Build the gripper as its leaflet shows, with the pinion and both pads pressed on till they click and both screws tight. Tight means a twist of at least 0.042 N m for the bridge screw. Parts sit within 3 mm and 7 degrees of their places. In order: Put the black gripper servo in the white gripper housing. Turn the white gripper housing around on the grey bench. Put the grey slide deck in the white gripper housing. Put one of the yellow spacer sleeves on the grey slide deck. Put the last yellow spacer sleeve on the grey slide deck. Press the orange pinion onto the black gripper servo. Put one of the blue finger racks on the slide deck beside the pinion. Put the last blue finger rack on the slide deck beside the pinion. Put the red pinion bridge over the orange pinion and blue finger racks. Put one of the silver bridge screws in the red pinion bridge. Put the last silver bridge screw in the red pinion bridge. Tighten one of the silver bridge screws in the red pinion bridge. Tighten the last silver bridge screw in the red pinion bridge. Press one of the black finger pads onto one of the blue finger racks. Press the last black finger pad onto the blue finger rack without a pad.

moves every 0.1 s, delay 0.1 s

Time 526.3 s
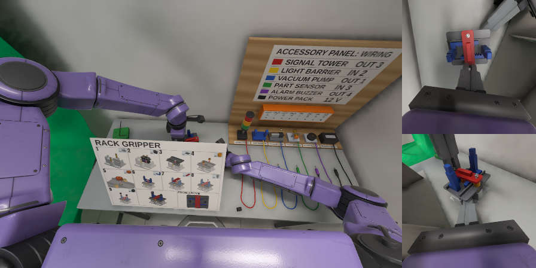C557 R495669336424542549554500584000e606620269 L477657341500600500487500401006e418553308 E501558

L501500503500534500500
hold
hold
hold
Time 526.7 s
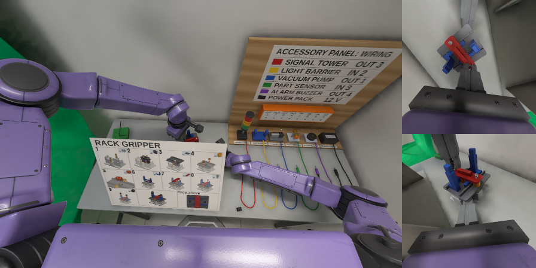C557 R495669336424542549554500584000e606620269 L478657342500600500443500418006e418553308 E501558

hold
L499500499500477500514e501496499
L498500497500453500506
L498501495500433500500
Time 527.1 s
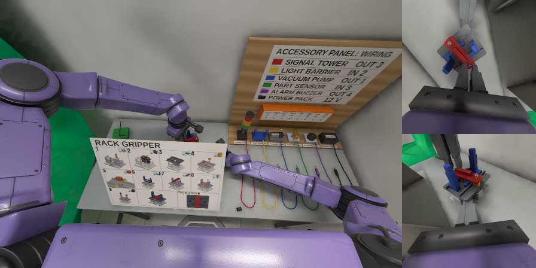C557 R495669336424542549554500584000e606620269 L478657342500600500449500414020e418553308 E501558

L499501494500425500500
L500500494500422500500
L502500494500421500500
L503500495500421500500e503497500
